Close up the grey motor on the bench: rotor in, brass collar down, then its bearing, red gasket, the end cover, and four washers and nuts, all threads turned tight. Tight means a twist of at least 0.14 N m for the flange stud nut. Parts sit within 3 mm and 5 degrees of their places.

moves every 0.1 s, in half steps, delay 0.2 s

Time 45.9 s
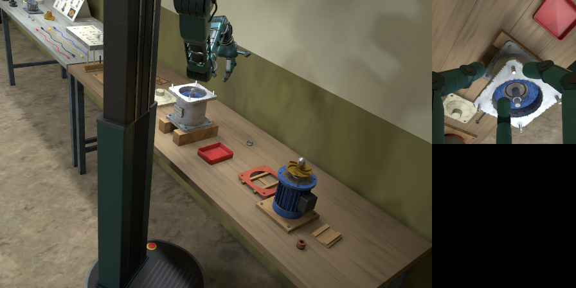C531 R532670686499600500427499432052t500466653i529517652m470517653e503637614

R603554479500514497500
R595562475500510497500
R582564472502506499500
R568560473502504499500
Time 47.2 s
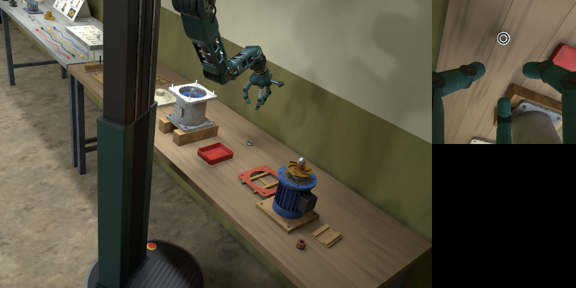C531 R569693676500600500416500446052t500466653i529517652m470517653e519635611

R500532500e500534500
R500542500e500542500
R500552500e500544500
R500552500e500542500
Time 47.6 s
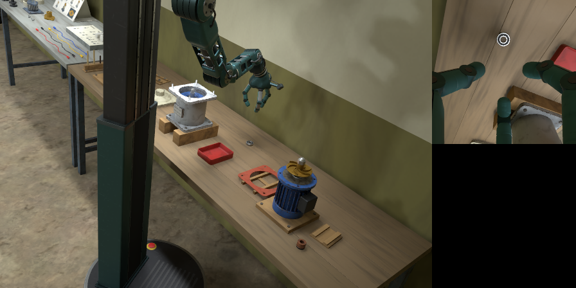C531 R569697676500600500416500446052t500466653i529517652m470517653e519639611

R500544500e500542500
R500542500e500542500
R500542500e500542500
R499542498e500542500
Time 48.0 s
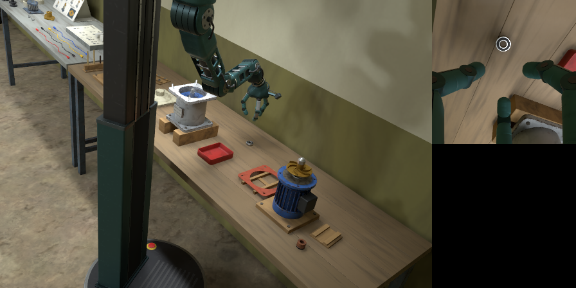C531 R570708676500600500416500446052t500466653i529517652m470517653e519649611

R500538500e500542500
R500540500e500542500
R500542500e500542500
R499542498e500542500
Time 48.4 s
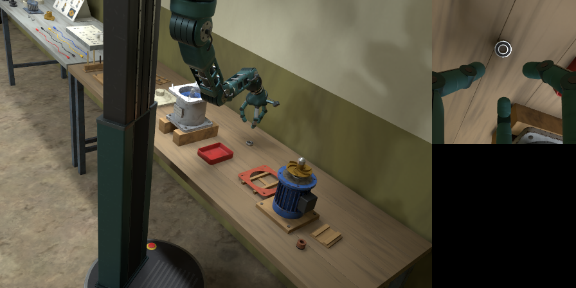C531 R569717676500600500416500446052t500466653i529517652m470517653e519658611

R500538500e500542500
R500530500e500542500
R500518500e500530500
hold
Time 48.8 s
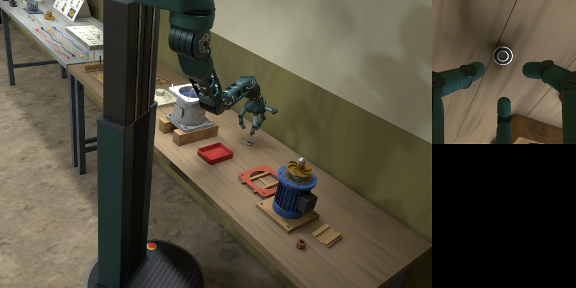C531 R569726676500600500416500446052t500466653i529517652m470517653e519667611

hold
hold
hold
R503514498
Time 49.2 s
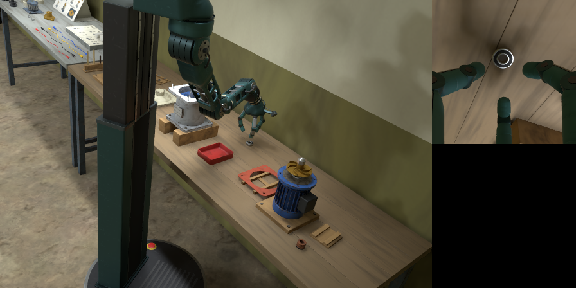C531 R569728676500600500416500446052t500466653i529517652m470517653e519671611

R506530498
R509548495
R510556497
R506550498
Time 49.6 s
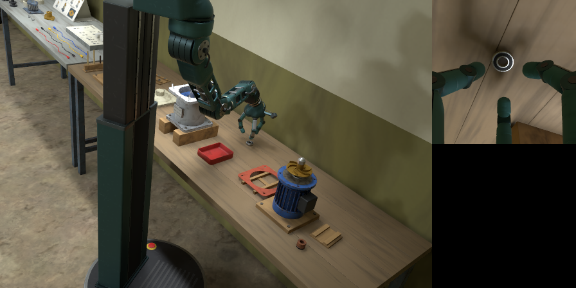C531 R570731676500600500416500446052t500466653i529517652m470517653e520670611

R503534500
R500518500
hold
hold
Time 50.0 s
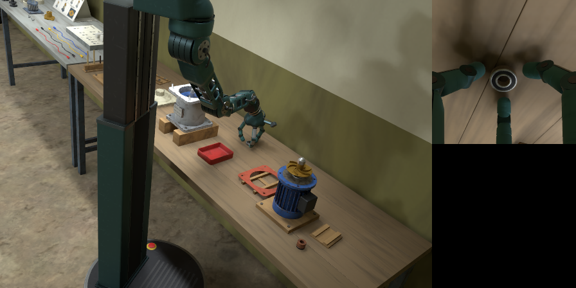C531 R572741676500600500416500446052t500466653i529517652m470517653e521669612

Rt500504500i498499500m503498500
Rt500506500i496498500m505497500
Rt500506500
Rt500506500i496498500m505497500
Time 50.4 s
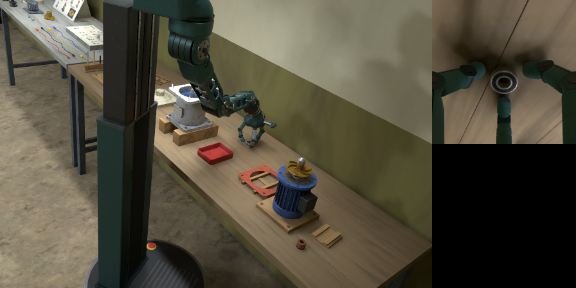C531 R572742676500600501416500446052t500466653i529517652m470517653e521669612

Rt500506500i496498500m505497500
Rt500506500i496498500m505497500
Rt500506500i496498500m505497500
Rt500506500i496498500m505497500
